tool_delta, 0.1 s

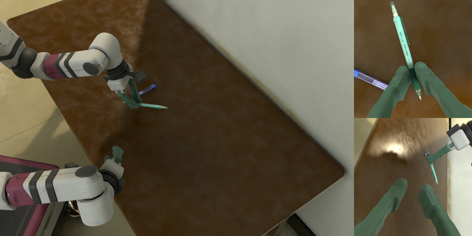R -160 828 519, 3 48 88, 60 -71 37, 21. L -125 881 753, 32 94 -10, -25 -2 -97, 9. Camera 934, 0 79 62, 100 -1 0

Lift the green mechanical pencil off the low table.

R500500500 L499507498493502518492
